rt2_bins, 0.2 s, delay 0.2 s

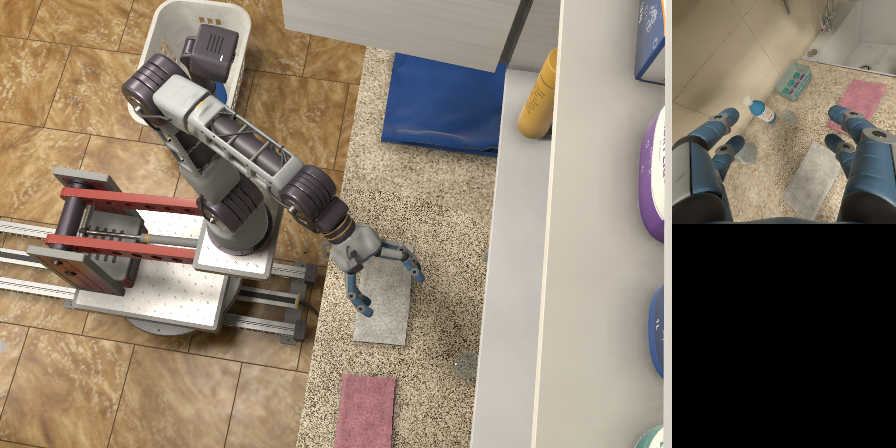R 725 -240 1281, 68 -42 -60, -71 -58 -39, 100, tips 18 -58 147, 18 58 147, -18 58 147, -18 -57 147. Base. Camera 695 -595 2568, -7 34 -94, 99 16 -1

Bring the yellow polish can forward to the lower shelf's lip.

0 139 149 155 114 118 147 53 128 128 128 128 128 128 128 128 128 128 128 128 128 128 128
